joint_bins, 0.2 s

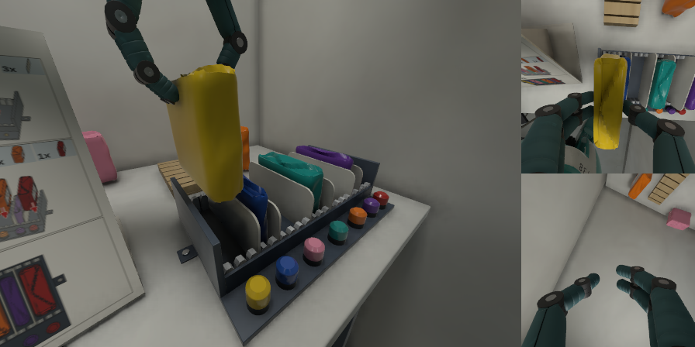R joints 167 -2 105 79 107 100 5, 541 -133 644, 73 46 -50, -66 65 -37, 23, tips 0 -21 145, 12 19 146, -12 20 147. L joints 120 51 -80 109 -70 87 26, 404 44 213, 0 0 -100, 53 -85 0, 33, tips 0 25 144, 12 -25 146, -12 -24 146. Torso joints 448. Base. Head -5 24. Camera 197 -8 204, 91 -8 -41, -9 -100 0

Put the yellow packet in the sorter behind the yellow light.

128 128 128 128 128 128 128 46 128 128 128 128 128 128 128 128 128 126 126 126 126 127 128 127 36 128 128 128 128 128 128 128 128 128 128 128 128 128 128 128
